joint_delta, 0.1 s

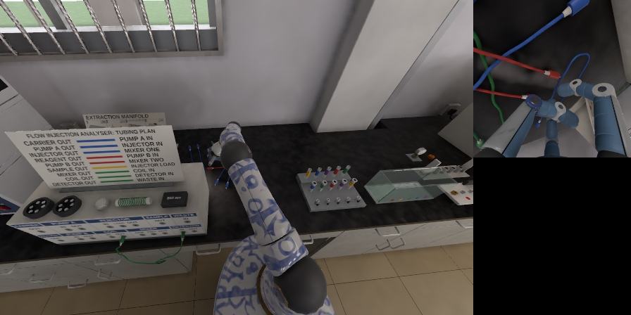R joints -24 68 -32 58 66 72 -114, 650 232 42, -5 51 -86, -7 86 51, 27, tips 0 28 102, 16 9 133, -16 9 133. Torso joints 545. Base. Head -5 47. Camera 19 144 749, 68 -6 -73, -9 -100 0

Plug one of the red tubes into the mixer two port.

R498496502516502492491501t500500499i500500500m500500500
